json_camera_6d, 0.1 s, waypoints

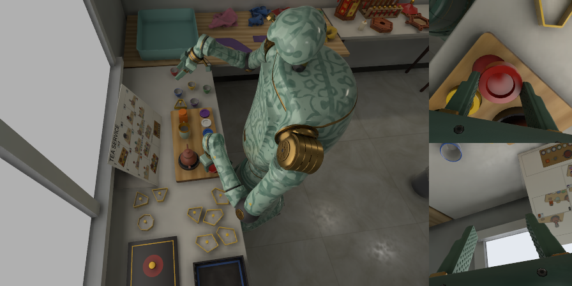R -176 -347 1174, -67 37 64, -3 85 -53, 66. L -11 109 1138, -4 53 85, -79 51 -35, 55. Base. Camera 1095, 4 -52 -85
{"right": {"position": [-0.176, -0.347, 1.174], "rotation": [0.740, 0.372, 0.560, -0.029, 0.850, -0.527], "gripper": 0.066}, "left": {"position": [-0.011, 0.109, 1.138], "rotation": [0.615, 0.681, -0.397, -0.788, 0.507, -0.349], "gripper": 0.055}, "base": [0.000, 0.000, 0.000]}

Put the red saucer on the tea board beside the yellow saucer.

{"right": {"position": [-0.175, -0.346, 1.173], "rotation": [0.740, 0.372, 0.560, -0.028, 0.850, -0.527], "gripper": 0.066}, "left": {"position": [-0.001, 0.105, 1.156], "rotation": [0.575, 0.708, -0.409, -0.817, 0.473, -0.330], "gripper": 0.046}, "base": [0.000, -0.001, -0.001]}
